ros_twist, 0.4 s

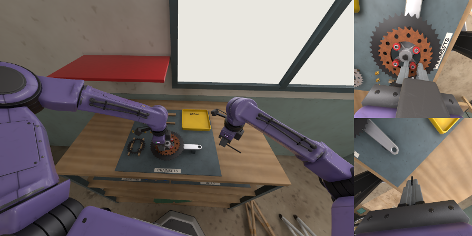R 470 -129 123, 0 0 -100, 89 -45 0, 4. L 418 158 77, 1 0 -100, -99 -17 -1, 24. Base. Head 13 46. Camera 129 18 599, 68 15 -72, 22 -98 0

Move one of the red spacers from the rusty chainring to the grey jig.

right_twist: {linear: {x: 0.000, y: 0.000, z: 0.000}, angular: {x: 0.00, y: 0.00, z: 0.00}}
right_gripper: {position: 0.000}
left_twist: {linear: {x: 0.001, y: 0.000, z: 0.000}, angular: {x: 0.00, y: 0.00, z: 0.00}}
left_gripper: {position: 0.000}
cmd_vel: {linear: {x: 0.000, y: 0.000}, angular: {z: 0.000}}
head: {pan: 0.00, tilt: 0.00}
